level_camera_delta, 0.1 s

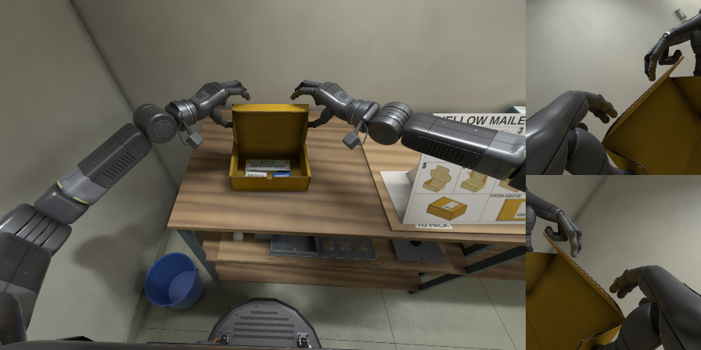R 113 366 516, -50 71 50, -50 -71 50, 73, tips 15 3 124, 23 91 125, 7 91 126, -10 40 66, -21 39 59. L -72 367 517, 50 71 50, -50 70 -50, 73, tips 15 -3 124, 24 -91 125, 7 -91 126, -10 -40 66, -22 -39 59. Base. Head 2 50. Camera 1401, 0 79 62, 100 0 0

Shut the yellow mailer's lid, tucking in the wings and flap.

R497507494500500500497t503503501i500500500m500500500r500500500l500500499 L502506494500500500498t502498501i500500500m500500500l501500499 B500500500
